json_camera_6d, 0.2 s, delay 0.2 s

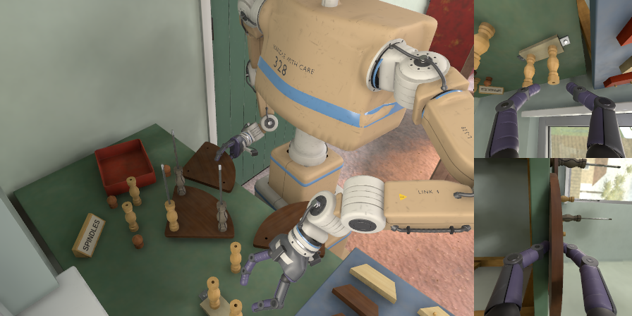R -67 10 1201, -57 48 -67, 5 -80 -60, 7, tips 0 -12 145, 0 12 147. L 30 273 690, -60 73 32, 37 61 -70, 42, tips 0 30 146, 0 -29 147. Base. Camera 802, 0 -75 -66
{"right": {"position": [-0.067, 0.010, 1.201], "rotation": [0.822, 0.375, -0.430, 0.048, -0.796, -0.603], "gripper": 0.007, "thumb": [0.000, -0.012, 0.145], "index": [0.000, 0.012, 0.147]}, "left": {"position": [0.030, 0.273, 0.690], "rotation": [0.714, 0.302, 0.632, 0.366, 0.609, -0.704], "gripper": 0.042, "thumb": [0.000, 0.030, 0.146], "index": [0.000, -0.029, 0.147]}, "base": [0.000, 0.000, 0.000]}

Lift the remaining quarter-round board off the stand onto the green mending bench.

{"right": {"position": [-0.067, 0.010, 1.201], "rotation": [0.822, 0.375, -0.429, 0.048, -0.796, -0.603], "gripper": 0.033, "thumb": [0.000, -0.027, 0.145], "index": [0.000, 0.026, 0.146]}, "left": {"position": [0.030, 0.273, 0.690], "rotation": [0.714, 0.302, 0.632, 0.366, 0.610, -0.703], "gripper": 0.042, "thumb": [0.000, 0.030, 0.146], "index": [0.000, -0.028, 0.147]}, "base": [0.000, 0.000, 0.000]}
